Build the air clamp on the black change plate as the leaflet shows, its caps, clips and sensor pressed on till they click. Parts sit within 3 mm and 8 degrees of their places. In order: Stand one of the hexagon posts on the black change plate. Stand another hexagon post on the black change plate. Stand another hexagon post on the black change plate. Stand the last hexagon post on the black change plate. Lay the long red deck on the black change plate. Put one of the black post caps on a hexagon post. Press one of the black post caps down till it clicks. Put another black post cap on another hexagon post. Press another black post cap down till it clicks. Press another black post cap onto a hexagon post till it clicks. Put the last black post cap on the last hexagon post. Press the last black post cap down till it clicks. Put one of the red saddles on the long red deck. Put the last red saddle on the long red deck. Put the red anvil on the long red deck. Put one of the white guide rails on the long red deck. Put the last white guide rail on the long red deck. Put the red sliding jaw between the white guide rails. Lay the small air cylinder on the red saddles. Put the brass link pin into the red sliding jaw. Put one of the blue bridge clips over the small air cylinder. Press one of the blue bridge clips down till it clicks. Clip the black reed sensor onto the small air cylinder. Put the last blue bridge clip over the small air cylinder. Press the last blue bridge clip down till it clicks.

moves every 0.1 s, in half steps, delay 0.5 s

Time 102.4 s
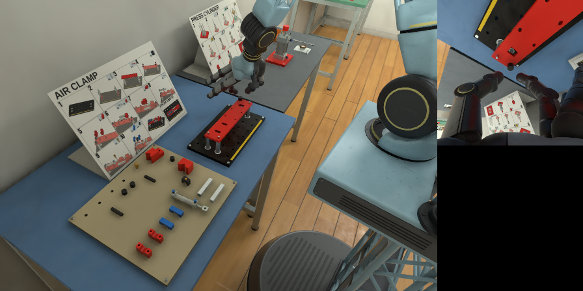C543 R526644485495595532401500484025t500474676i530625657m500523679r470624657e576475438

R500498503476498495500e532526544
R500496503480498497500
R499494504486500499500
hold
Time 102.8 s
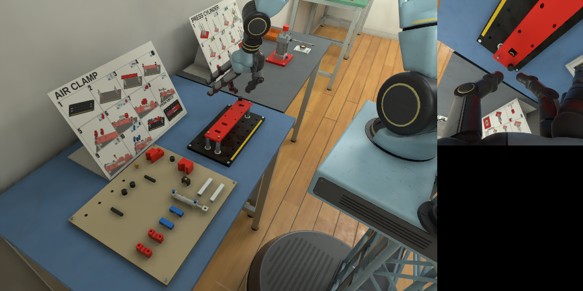C543 R526643485497599514402500483025t500474676i530625657m500523679r470624657e588479449

hold
hold
hold
hold
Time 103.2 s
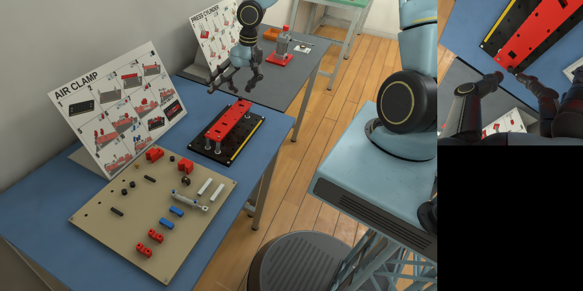C543 R526642486500600500402500482025t500474676i530625657m500523679r470624657e594483457

R500502500
hold
hold
R500502500
R500512500
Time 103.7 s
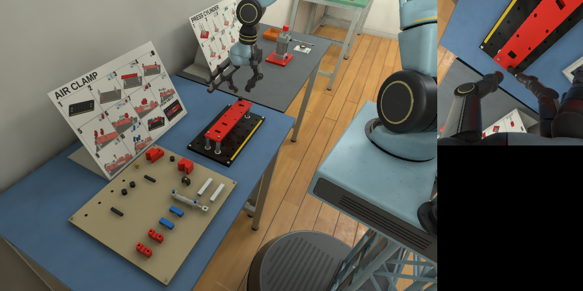C543 R526642486500600499402500482025t500474676i530625657m500523679r470624657e595484458

R500522500t500503500m500497500
R498524499t500506500m500494500
R498518496m500494500
R500508497t500506500m500493500
R500504500t500506499m500493499
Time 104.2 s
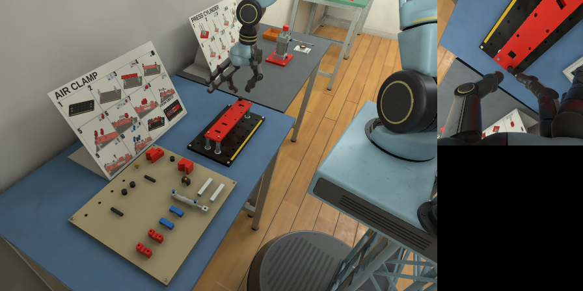C543 R526643486500600500402500482025t500474676i530625657m500523679r470624657e594484458

R502504501t500506499m500493499
R500508500t500505500m500494500
R500510500t500505500m500495500
R500510500t500504500m500496500
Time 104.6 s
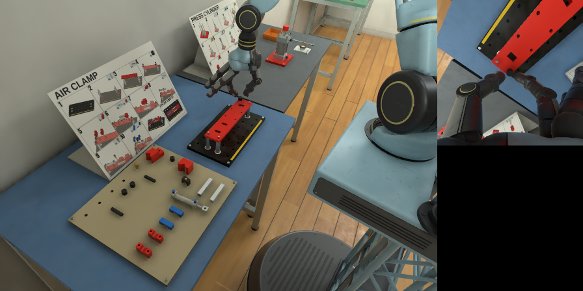C543 R526647485500600499402500482016t500479676i530625657m500518679r470624657e592486460

R501514498t500505500
R501518498t500501499m500499499
R503520500t500510495i500496503m500485493r500497503
R503520500t500519491i500493506m500471485r500493506
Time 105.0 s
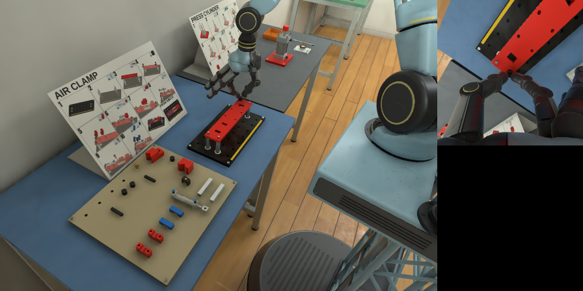C543 R526648485500600500402500482001t500485676i530625657m500510678r470624657e591487461

R501520498t500526487i500493506m500463479r500493506
Ri500492506r500492506
Rt500522489i500492506r500492506
Ri500492506r500492506
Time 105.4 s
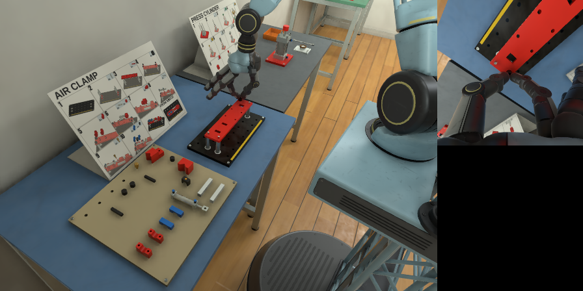C543 R525649485499600500402499482000t500486676i530625657m500510678r470624657e591487461

R503516500t500521489i500493504m500466480r500493504
R503500500t500513493i500499500m500477487r500500499
R499480494t500498499i500509493m500498498r500509493
R479454472500502500500t500487502i500512491m500514502r500515489
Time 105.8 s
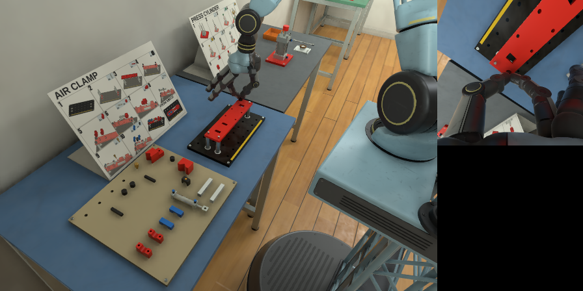C543 R525649485500600500402500482000t500490674i530617663m500507676r470617663e591487461

R455442446t500486501i500510493m500517502r500513490
R432464421500504500500i500507495r500507494
R420492407498504499500
R416504402498504499500i500503498
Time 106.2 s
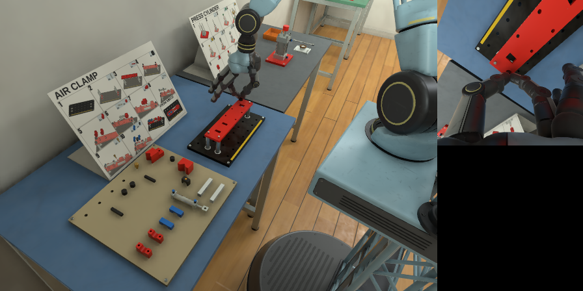C543 R526649485500600500402500482000t500489674i530609668m500506676r470610668e592486460

R415504401500504500500
R416504399499504502500i500501499e432508474
R417506400499504502500e432512477
R418506403499506502500e430514473
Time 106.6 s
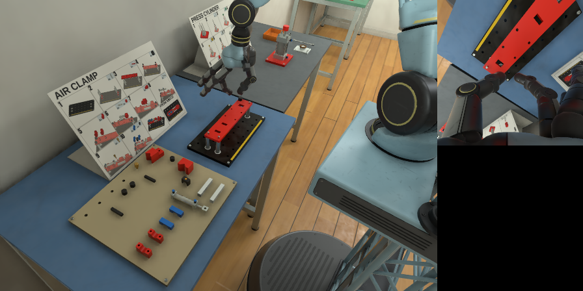C543 R515640472500600500401500484022t500476675i530623659m500522678r470624657e584481451

R415506401e430516467
R416504399500504500500e429518464
R417504400500504500500
R417506400499504502500
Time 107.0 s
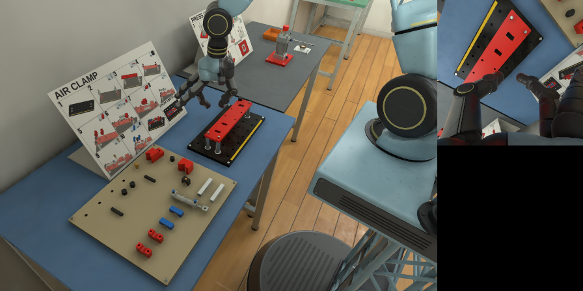C543 R499641453500600500401500487025t500475675i530625657m500523678r470624657e572482446

R416506402499504502500
R416504402499504502500
R417504400499504502500
R417506400499504502500e434534458
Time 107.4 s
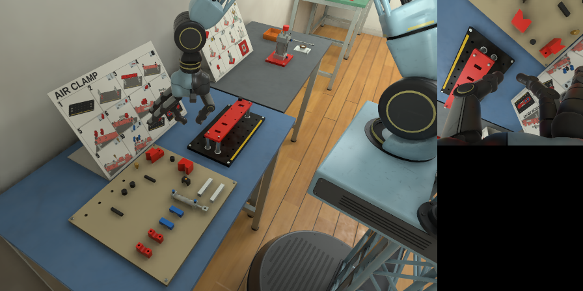C543 R480642432501600500400501491025t500474675i530625657m500523678r470624657e556485438

R418506403500504503500e435538456
R425516411500504503500
R435528421500504500500
R454544445
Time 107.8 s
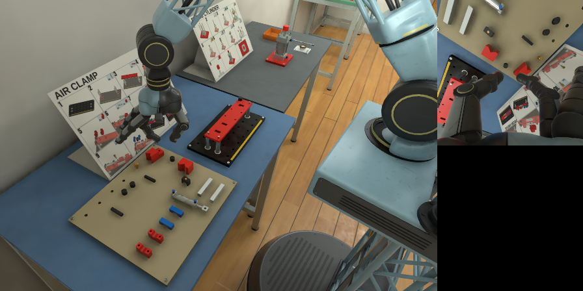C543 R460643407501600499400501495025t500474675i530625657m500523678r470624657e537492426

R473554470500502503500
R491546488
R500532497
R502518501499500502500
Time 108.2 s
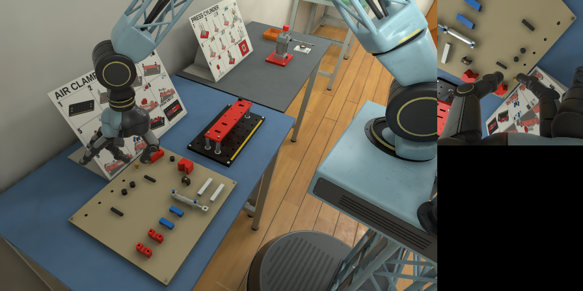C543 R445645389501600499400501498025t500474675i530625657m500523678r470624657e526499419

R500508503
R500502503
hold
hold
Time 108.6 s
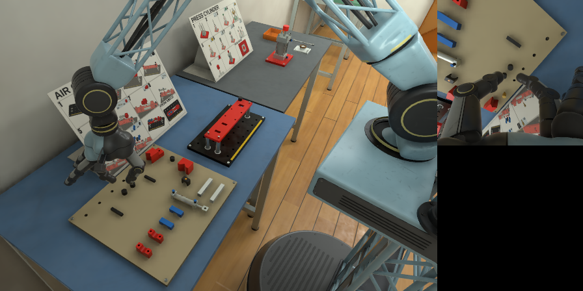C543 R437655381501600500400501500025t500474675i530625657m500523678r470624657e516508414

hold
hold
R500514500500500503500
R500526500500500507500
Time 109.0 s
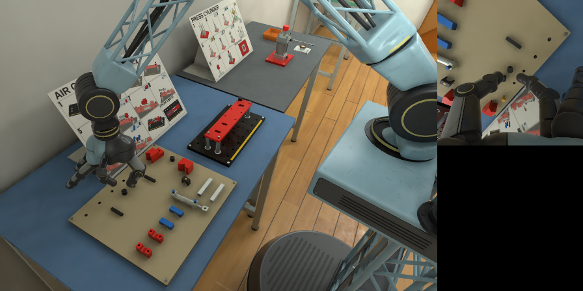C543 R437658381500600499400500500025t500474675i530625657m500523678r470624657e515509414

R500532500
R500530500500500503500
R500526500
R500520500t500501500m500499500e492512504
R500512500m500498500
R502506501t500506498i500496504m500489496r500497503
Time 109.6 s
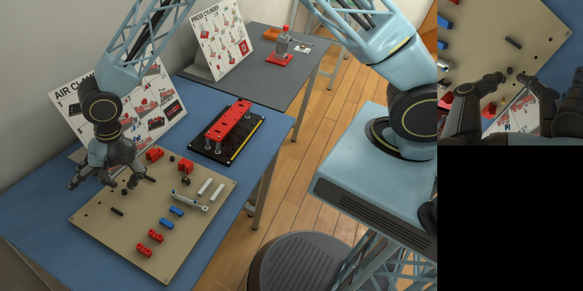C543 R437662381498600499400498500025t500474675i530625657m500523678r470624657e514510413

R500506500t500513496i500493506m500480492r500494505
Rt500516494i500493506m500476490r500493506
Rt500511496i500492506m500487495r500492506
Rt500506499i500492506m500495499r500492506
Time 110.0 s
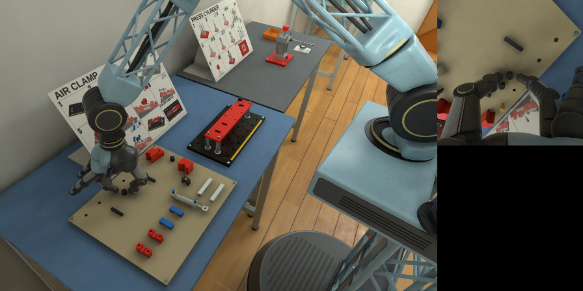C543 R437667381497600500400497500025t500475675i530625657m500523678r470624657e512513413

R500500500t500504500i500492506m500497500r500492506
Ri500492505r500492505
Rt500505499i500492505m500495499r500492505
Ri500492505m500494498r500492505
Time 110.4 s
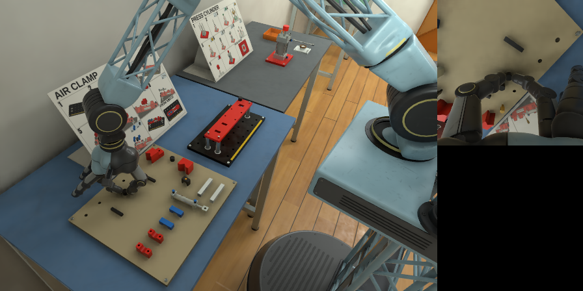C543 R437667381497600500400497500009t500480674i530619662m500513674r470620661e512513413

Ri500494504r500494504
Rt500502499i500499500m500498499r500499500
Rt500499500i500504497m500501500r500505497
hold
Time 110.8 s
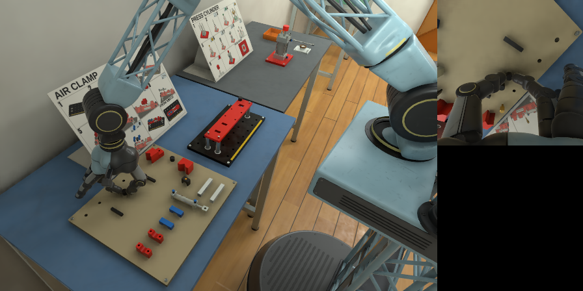C543 R437667381497600500400497500010t500480675i530608669m500514675r470609669e512513413

Rt500499500m500501500
Rt500498500m500501500r500501499
Rt500496500m500502500
Rt500495500m500503500
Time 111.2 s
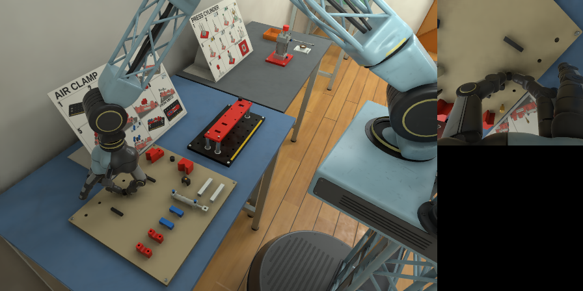C543 R437667381497600500400497500010t500480675i530602673m500514676r470603672e512513413

Rt500495501
Rt500495501m500501500
hold
R502500501
Rt500497501
R502500501
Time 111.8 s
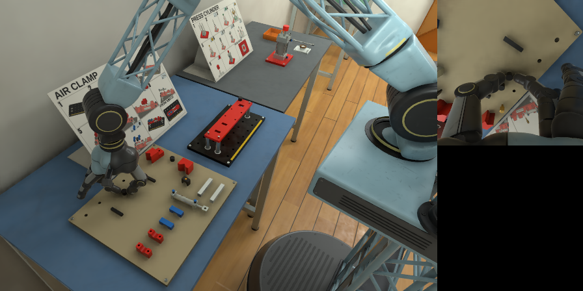C543 R437667381497600500400497500017t500477674i530607670m500518676r470608669e512513413

Rt500498501
hold
Rt500498501
hold
R499502502500500497500t500499501
R497502500500500493500
Rt500500501
R500502500500500497500
Rt500501500
hold
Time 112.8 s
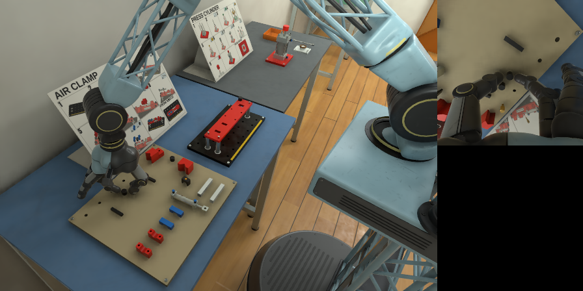C543 R437667381497600500400497500021t500474675i530607670m500519676r470608669e512513413

Rt500501500
R500500500500500503500
R500498500
R500498500500500503500t500502499
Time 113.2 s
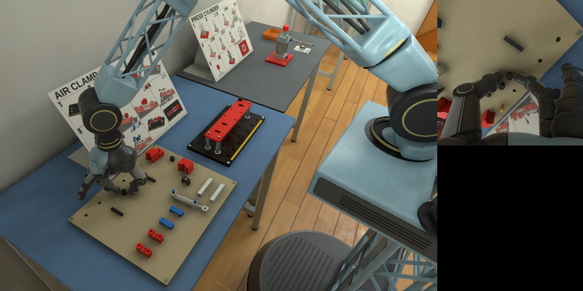C543 R437667381501600499400501500021t500474675i530607670m500519676r470608669e511515414

R500500500500500503500t500501500i500506496m500502501r500506497
Rt500499500i500511492m500504501r500510493
Ri500513491m500505502r500512492
Rt500498501i500510493r500509493
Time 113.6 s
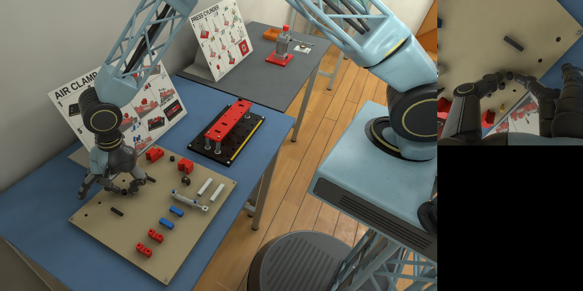C543 R437667381500600500400500500020t500475675i530607670m500519676r470608669e511515414

R502498501t500496501i500507495m500504501r500506495
Rt500495501i500504497m500503501r500503497
Rt500497500r500503498
Rm500502500
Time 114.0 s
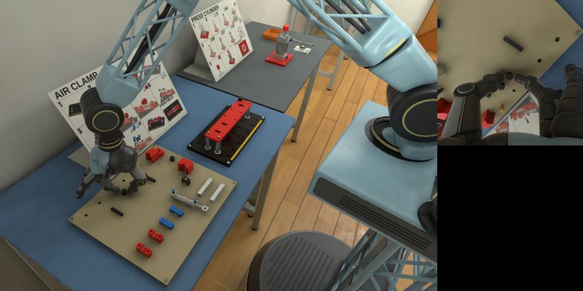C543 R437667381499600500400499500022t500475675i530614665m500521676r470615665e511514413

Ri500501499
hold
Rt500501500m500499500
Rt500504500m500495500
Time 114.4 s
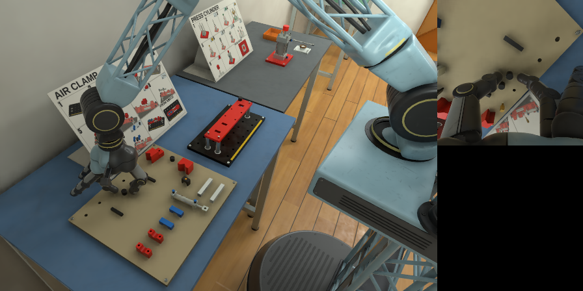C543 R437667381499600500400499500030t500472676i530623658m500525678r470623659e512514413

Rt500505500
Rm500495500
Rt500505500m500495500
Rt500505500m500495500
Rm500495500
Rt500505500m500495500
Rt500505500m500495500
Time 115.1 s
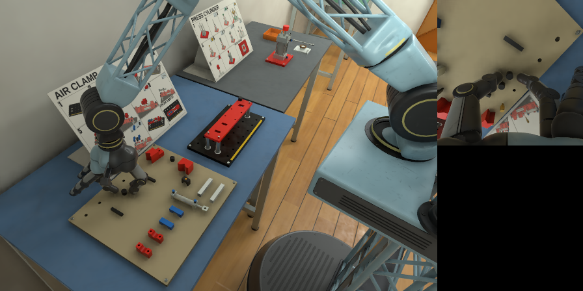C543 R437667381499600500400499500026t500474676i530624657m500523678r470624657e512514413

Rt500501500m500499500
Rt500502499i500497502m500495498r500497503
Ri500494505m500494497r500493506
Rt500505498i500493506m500492497r500493506
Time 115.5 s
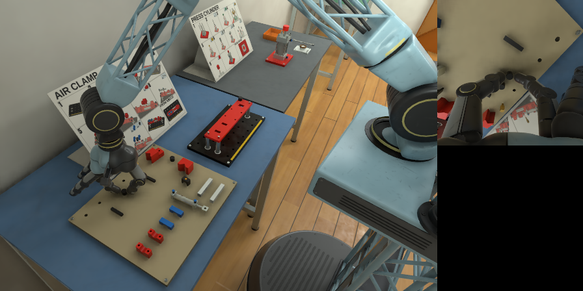C543 R437667381499600500400499500014t500479676i530624657m500517678r470624657e512514413

Ri500492506m500493498r500493505
Ri500492506m500494498r500494505
Ri500492505r500493505
Ri500492505r500494504
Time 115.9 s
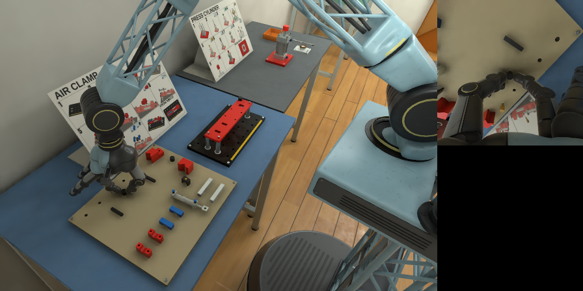C543 R437667381499600500400499500012t500480676i530624658m500516678r470624657e512514413

R503498500i500493504r500498501
R503472500r500498501
R502438501r500496502
R515412516
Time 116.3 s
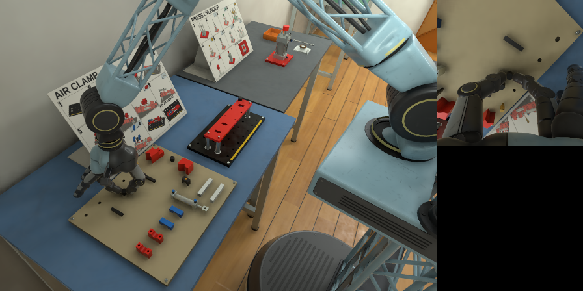C543 R437667381499600500400499500011t500481676i530613666m500515678r470615665e512514413

R534404535
R557422561e573436543
R577452581e576444552
R590478593
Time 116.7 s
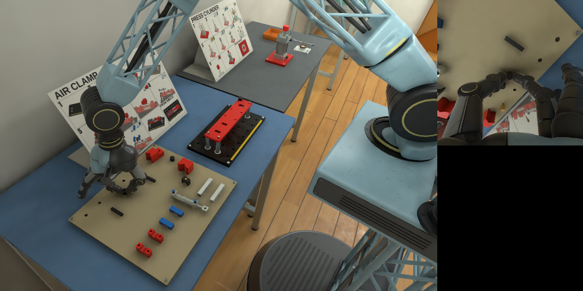C543 R437665381499600500400499500011t500481676i530606670m500515678r470611668e513512413

R592488594
R592494594
R592496594
R593496595
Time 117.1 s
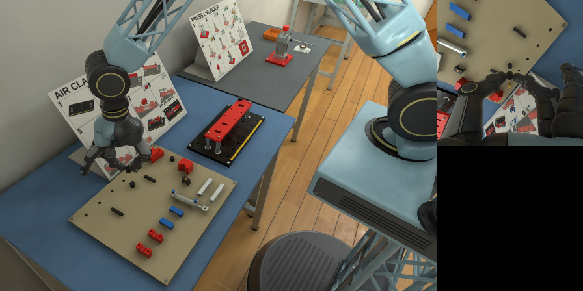C543 R444646388498600500400498500011t500481676i530606670m500515678r470606670e526498418

R592494594e572476541
R592494594
R591496596
R592496594
